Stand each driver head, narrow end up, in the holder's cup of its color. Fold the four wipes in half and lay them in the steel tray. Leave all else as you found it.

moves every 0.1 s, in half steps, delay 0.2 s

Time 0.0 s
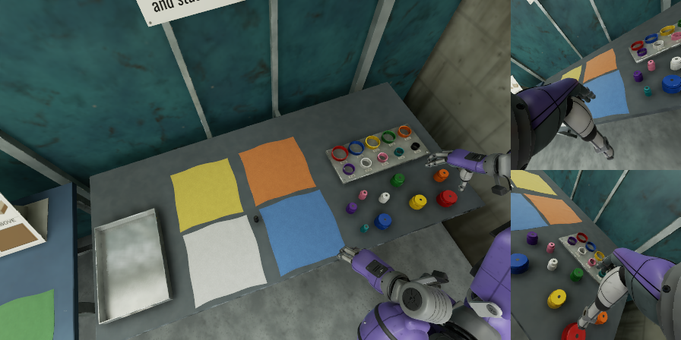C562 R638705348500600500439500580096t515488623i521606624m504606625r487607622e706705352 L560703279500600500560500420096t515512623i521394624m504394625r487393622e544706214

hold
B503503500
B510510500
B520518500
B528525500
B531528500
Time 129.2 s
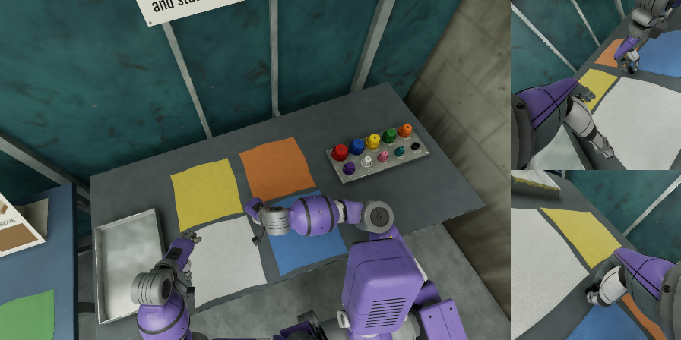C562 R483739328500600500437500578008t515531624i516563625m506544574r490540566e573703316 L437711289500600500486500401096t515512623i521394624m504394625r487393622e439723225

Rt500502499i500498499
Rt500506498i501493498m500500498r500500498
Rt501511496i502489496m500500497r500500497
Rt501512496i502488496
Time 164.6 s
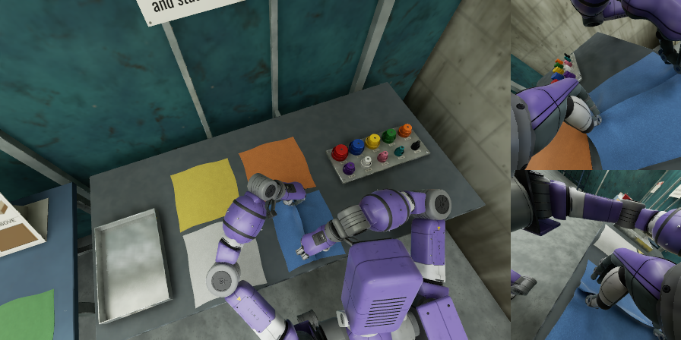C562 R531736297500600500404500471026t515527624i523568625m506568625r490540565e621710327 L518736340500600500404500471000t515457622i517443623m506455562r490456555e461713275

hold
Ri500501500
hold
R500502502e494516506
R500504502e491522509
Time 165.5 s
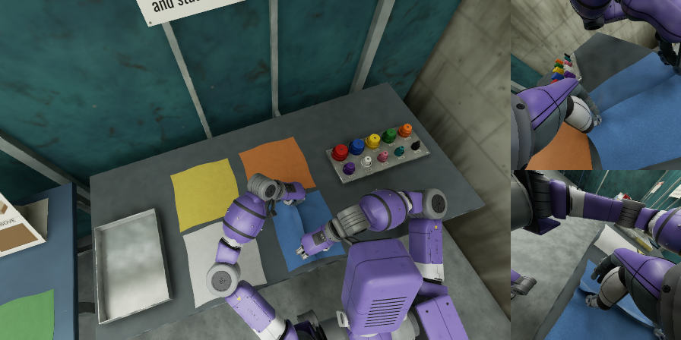C562 R531736297500600500404500470034t515522624i524571625m506572625r490540566e620714328 L518736340500600500404500471000t515457622i517443623m506455562r490456555e461713275

R502506504
R502508504
R500506504
R500506502
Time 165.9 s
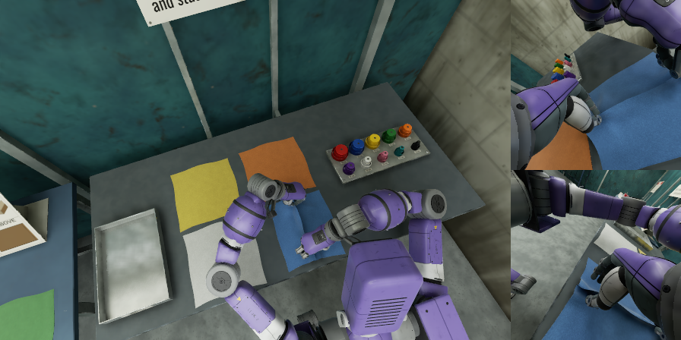C562 R531738298500600500404500471034t515522624i524571625m506572625r490540566e620715328 L518736340500600500404500471000t515457622i517443623m506455562r490456555e461713275

R500508502
R500508502
R500508502
R500508502
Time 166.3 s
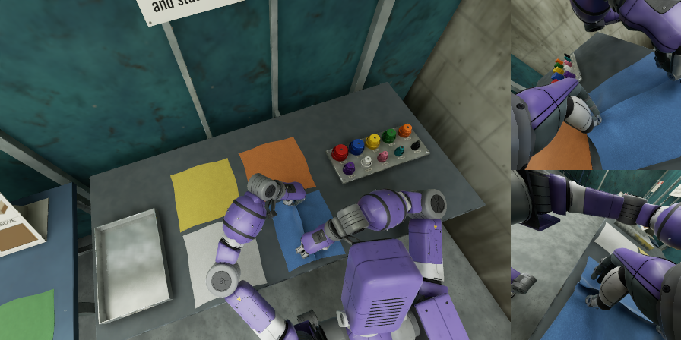C562 R531739298500600500404500471034t515522624i524571625m506572625r490540566e621716328 L518736340500600500404500471000t515457622i517443623m506455562r490456555e461713275

R500508502
R500506500
R500506500
R500506500
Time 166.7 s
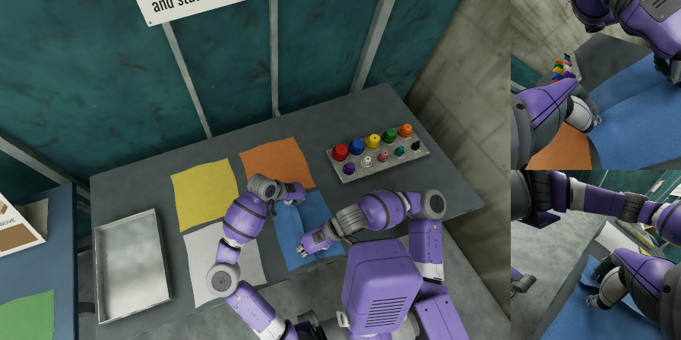C562 R531741299500600500404500471034t515522624i524571625m506572625r490540566e621717328 L518736340500600500404500471000t515457622i517443623m506455562r490456555e461713275

R500506500
hold
R500502500
R500502500
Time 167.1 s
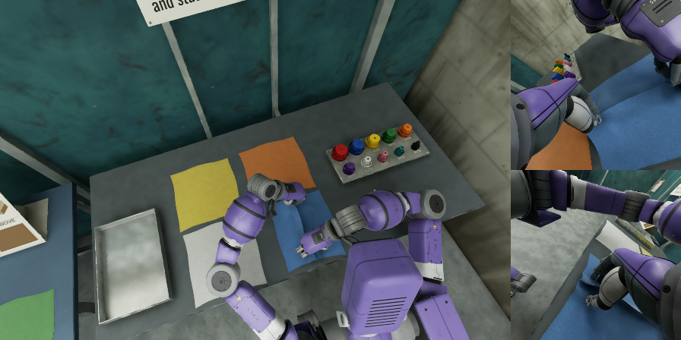C562 R531742299500600500404500471034t515522624i524571625m506572625r490540566e621717329 L518736340500600500404500471000t515457622i517443623m506455562r490456555e461713275

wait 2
Rt500501500
Rt500505500i500496500m500496500
hold
Rt500505500i500496500m500496500
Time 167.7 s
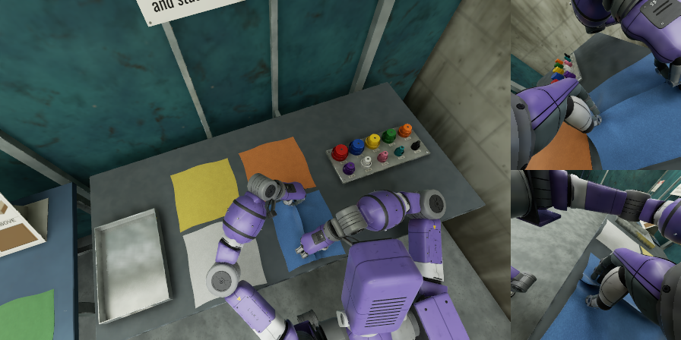C562 R531742299500600500404500471033t515523624i524571625m506572625r490540566e621717329 L518736340500600500404500471000t515457622i517443623m506455562r490456555e461713275

Rt500504500i500496500m500496500
Rt500504500i500496500m500496500
Rt500504500i500496500m500496500
Rt499504500i500496500m500496500
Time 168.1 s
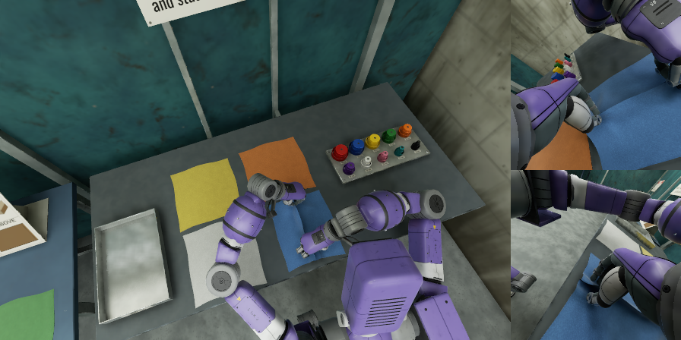C562 R531742299500600500404500471022t515529624i524566625m506566625r490540566e621717329 L518736340500600500404500471000t515457622i517443623m506455562r490456555e461713275

R500502500t499504500i500496500m500496500
R500504500t500504500i500495500m500496500
R500506500t500504500i500495500m500495500
R500506500t500504500i500495500m500495500
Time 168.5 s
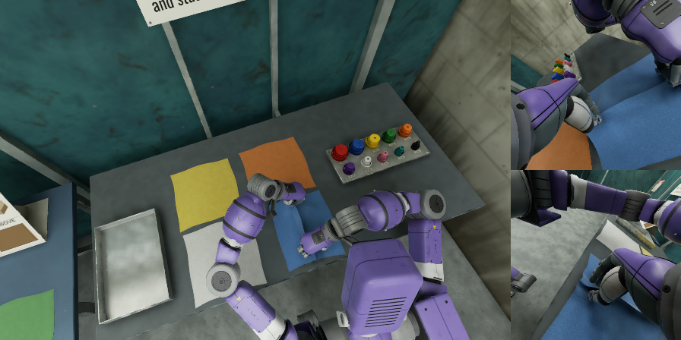C562 R531742299500600500404500471013t515533624i524561625m506562625r490540566e621717329 L518736340500600500404500471000t515457622i517443623m506455562r490456555e461713275

R500506500t500504500i500495500m500495500
Rt500505500i500494500m500495500
Rt500505500i500498499m500495500
Rt500505500m500495500
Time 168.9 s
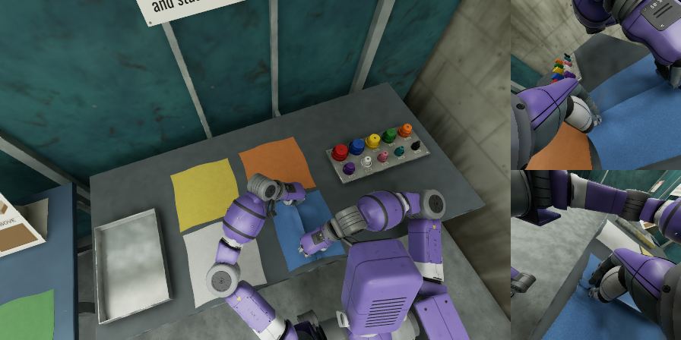C562 R531743299499600500404499471004t515538624i524557626m506556625r490540566e621718329 L518736340500600500404500471000t515457622i517443623m506455562r490456555e461713275

Rt500506500m500494500
R502504500m500498499
R502504500t500505499m500497499
Rt501512495i499494498m500493496r500500498
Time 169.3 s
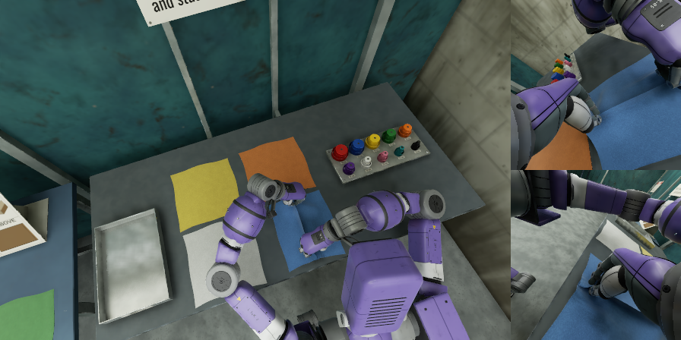C562 R531743299499600500404499471000t515540626i524556625m506554627r490540566e621718329 L518736340500600500404500471000t515457622i517443623m506455562r490456555e461713275

Rt502520491i498490497m499488494r500500497
Rt503525489i497488496m499486493
Rt503526489r500500497
Rr500500497
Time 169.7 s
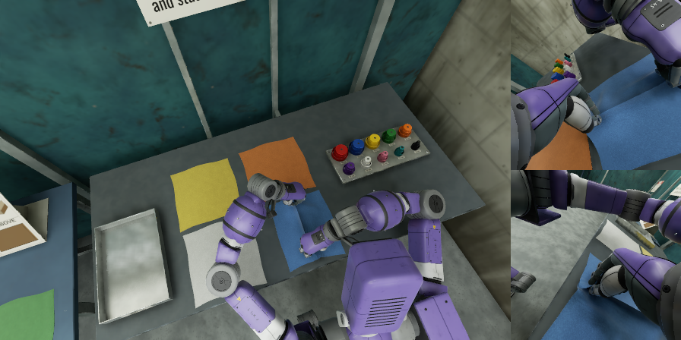C562 R531743299500600500404500471000t515541625i524555625m506553626r490540564e621718329 L518736340500600500404500471000t515457622i517443623m506455562r490456555e461713275

hold
Rr500500497
hold
Rr500501497
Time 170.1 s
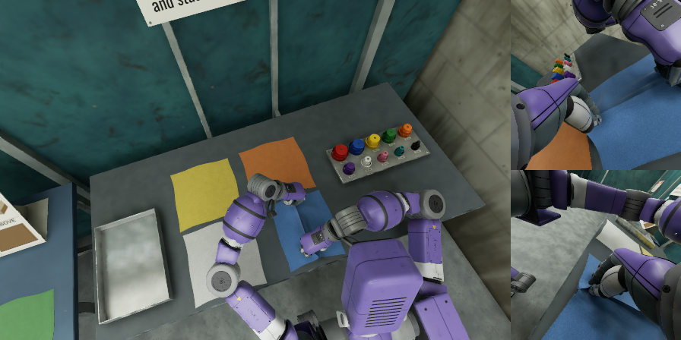C562 R531743299500600500404500471000t515541625i523555625m508553626r490540560e621718329 L518736340500600500404500471000t515457622i517443623m506455562r490456555e461713275

Rr500501497
hold
Rr500501498
hold
Rr500501499
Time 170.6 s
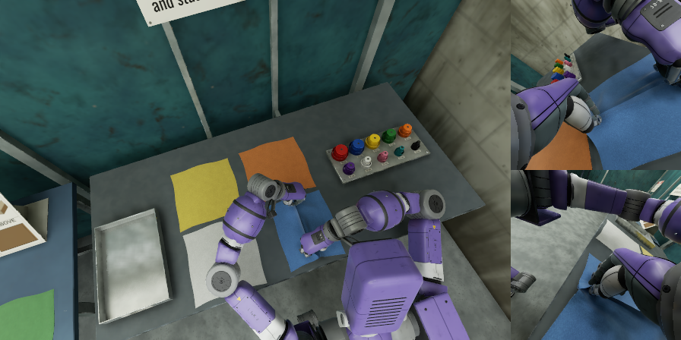C562 R531743299500600500404500471000t515541625i523555625m508553626r490542556e621718329 L518736340500600500404500471000t515457622i517443623m506455562r490456555e461713275

Rr500501499
hold
R502506500
R502504500
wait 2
R502500500 L500496500
R502496500 L500494500
R500492500 L500490502
R500484500 L500486502e504500504
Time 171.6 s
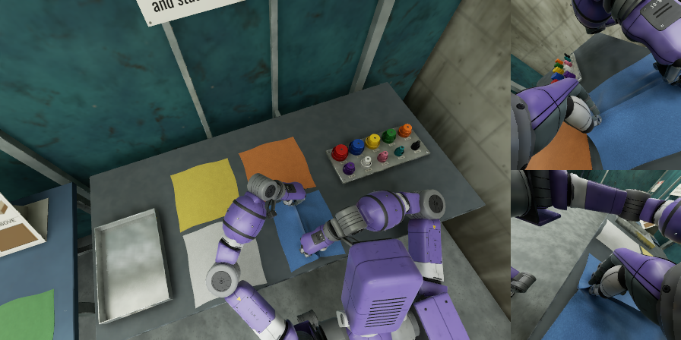C562 R531743299500600500404500471000t515541625i523555625m508553626r490543555e621718329 L518735340500600500404500471000t515457622i517443623m506455562r490456555e461712275

R500478498 L500482500e507502510
R500474498 L500478500e507502508
R500470500 L500474500
R500468500 L500474500
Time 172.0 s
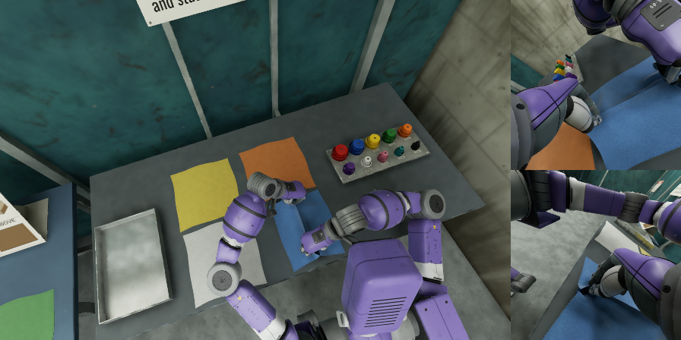C562 R531739299500600500404500471000t515541625i523555625m508553626r490543555e620715328 L518732340500600500404500471000t515457622i517443623m506455562r490456555e463712277

R500466500498500500500 L500470500
R500464500 L500470500e510490505
R500466500 L500470500e511496507
R498464500 L500472500e513500513
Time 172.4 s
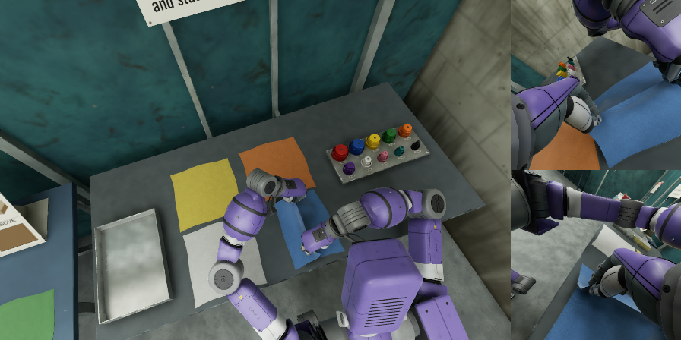C562 R531732299500600500404500471000t515541625i523554625m508553626r490543555e619712328 L518726340500600500404500471000t515457622i517443623m506455562r490456555e464710277

R498464500e486488497 L500472500e513492509
R500466500e480498501 L500472500
R500466500500500498500 L502470500
R500466500 L502470500
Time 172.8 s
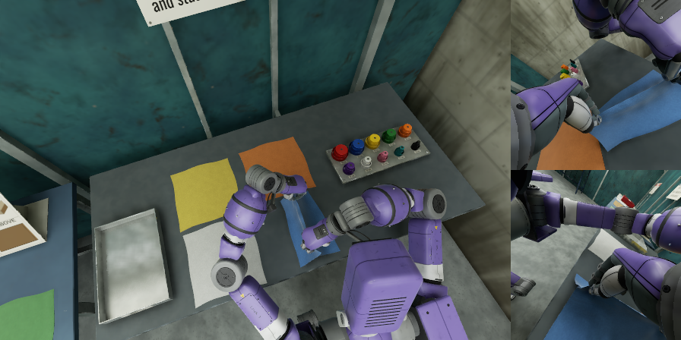C562 R531725299500600500404500471000t515541625i523554625m508553626r490543555e616710327 L518720340500600500404500471000t515457622i517443623m506455562r490456555e467709279

R500464500 L500470500
R500466500e484490497 L500470498
R500466500e476496500 L500472500
R498466500e478496499 L500472500
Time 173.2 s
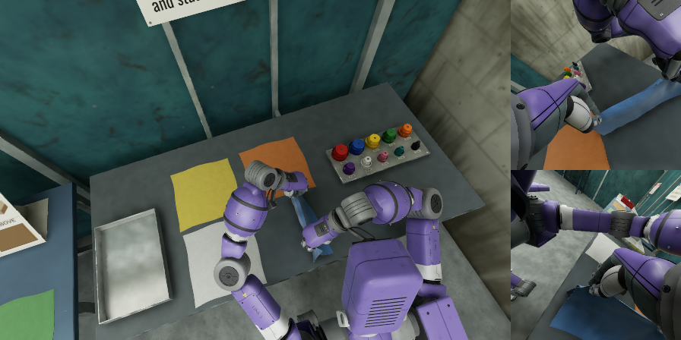C562 R531718299501600500404501470000t515541625i523554625m508553626r490543555e613707326 L518714340500600500404500471000t515457622i517443623m506455562r490456555e470705280

R498470500 L500474500
R500474500 L500480500
R500482500 L500484500
R500486500 L500488500
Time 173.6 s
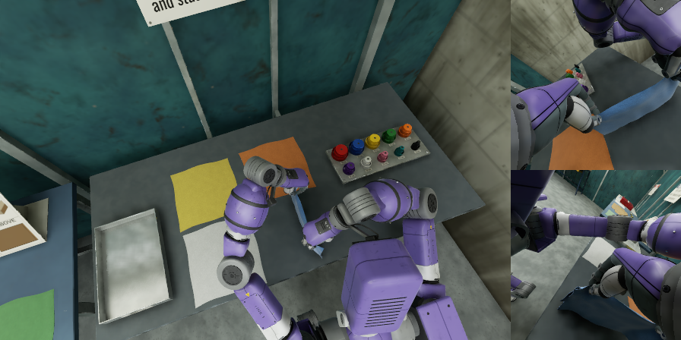C562 R531711299501600500404500471000t515541625i523554625m508553626r490543555e610706326 L518709340500600500404500471000t515457622i517443623m506455562r490456555e473702280

hold
hold
hold
hold
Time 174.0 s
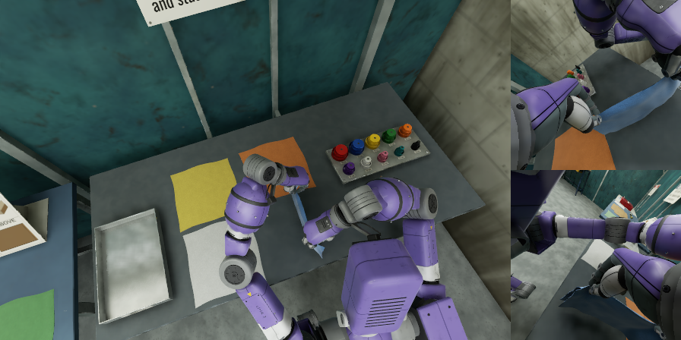C562 R531709299501600500404501470000t515541625i523554625m508553626r490543555e609705325 L518707340500600500404500471000t515457622i517443623m506455562r490456555e474701281

hold
hold
hold
hold
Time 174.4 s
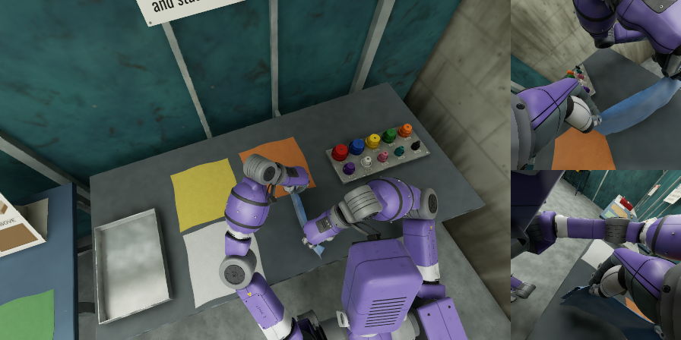C562 R531709299501600500404501470000t515541625i523554625m508553626r490543555e609705325 L518707340500600500404500471000t515457622i517443623m506455562r490456555e474701281

hold
hold
hold
hold
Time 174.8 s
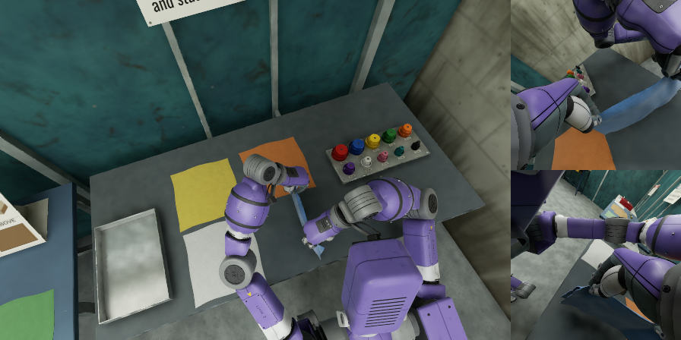C562 R531709299501600500404501470000t515541625i523554625m508553626r490543555e609705325 L518707340500600500404500471000t515457622i517443623m506455562r490456555e474701281

hold
hold
hold
hold
